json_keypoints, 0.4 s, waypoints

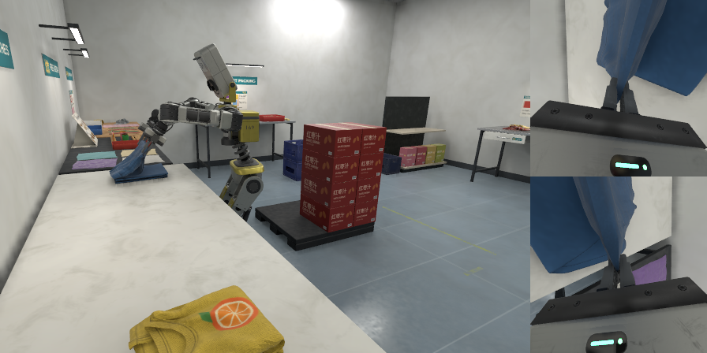R 536 -258 962, 54 24 -81, 80 15 58, 6. L 490 -9 961, 59 2 -81, -80 -15 -58, 7. Base. Camera 315 1744 1295, -26 -93 -27, -96 27 1
{"right": {"points": [471.4, -286.6, 1058.9, 525.4, -259.8, 954.3, 546.5, -255.8, 969.6]}, "left": {"points": [419.4, -11.5, 1058.2, 479.2, -11.1, 953.4, 500.7, -7.1, 969.1]}, "base": [0.0, 0.0, 0.000]}

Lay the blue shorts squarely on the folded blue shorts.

{"right": {"points": [409.5, -299.5, 996.2, 471.1, -270.8, 896.4, 490.6, -267.2, 912.8]}, "left": {"points": [357.8, -23.0, 996.8, 426.2, -21.2, 897.4, 444.8, -17.6, 913.4]}, "base": [-0.1, 0.0, 0.000]}
